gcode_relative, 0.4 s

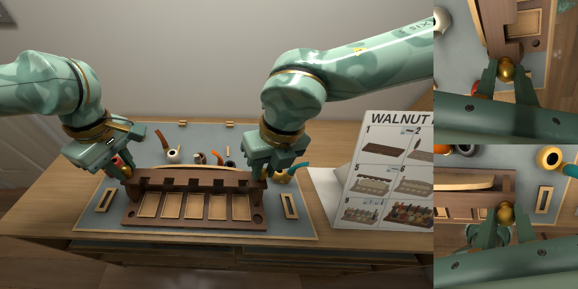R 402 -97 142, 0 0 -100, 26 -97 0, 25. L 401 227 139, 0 0 -100, -94 34 0, 25. Base. Camera 197 3 455, 68 2 -73, 3 -100 0

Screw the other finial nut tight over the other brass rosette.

T1 G91 G1 X0.0 Y0.0 Z0.0 A0.0 B0.0 C0.0 S0.0
T2 G91 G1 X-0.6 Y-0.1 Z-0.7 A0.0 B0.1 C-46.3 S0.0
